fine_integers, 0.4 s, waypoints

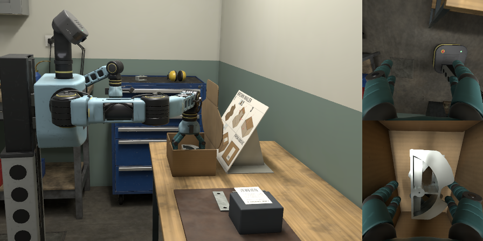R 524 -30 59, 0 1 -100, 100 -8 0, 94, tips 18 -55 131, 19 55 131, -19 56 131, -19 -55 131. L 262 396 137, 0 0 -100, 0 -100 0, 112, tips 19 66 131, 19 -66 131, -19 -66 131, -19 66 131. Base. Camera 145 -1464 538, 23 95 -23, 97 -23 3
52412,-2975,5930,-23006,-21292,-31,9351,1849,-5463,13061,1857,5508,13148,-1857,5556,13126,-1857,-5515,13132,26171,39603,13661,31387,4,-51,11170,1857,6602,13108,1857,-6611,13103,-1857,-6611,13103,-1857,6601,13108,0,0,0

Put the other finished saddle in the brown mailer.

52791,-3021,6005,-23005,-21289,-38,9396,1849,-5469,13056,1857,5513,13140,-1857,5542,13128,-1857,-5506,13140,26168,39595,13666,31396,4,-33,11170,1857,6602,13108,1857,-6611,13103,-1857,-6611,13103,-1857,6601,13108,6,-12,0
